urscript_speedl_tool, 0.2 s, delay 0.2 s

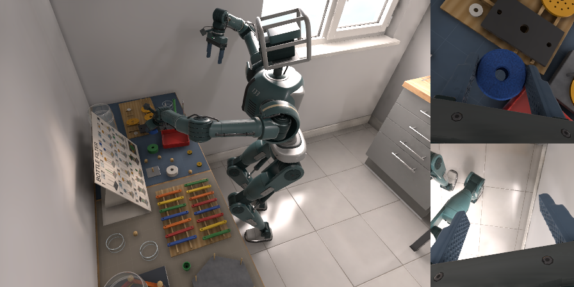R 4 640 1329, -13 98 -11, -64 0 77, 82. L -314 902 1062, -43 79 44, 72 1 70, 54. Base. Camera 979, 1 69 72, 100 -2 0

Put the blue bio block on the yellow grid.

speedl(in_tool([0.000, 0.000, 0.000, 0.00, 0.00, 0.00]), a=5) # right
rq_move(65) # right
speedl(in_tool([0.104, 0.140, -0.153, -0.39, -0.03, 0.48]), a=5) # left
rq_move(141) # left
set_base([0.000, 0.000, 0.00])
